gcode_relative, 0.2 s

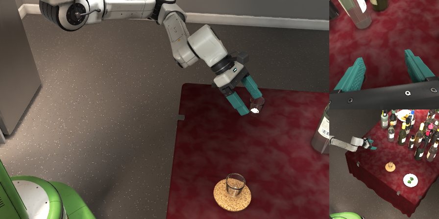R 643 -479 121, 21 -72 -67, -96 -28 0, 78. Camera -22 -909 805, 45 57 -69, 78 -62 0

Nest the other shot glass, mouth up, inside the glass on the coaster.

G91 G1 X35.7 Y20.3 Z-3.8 A-0.4 B-0.3 C3.1 S78.5
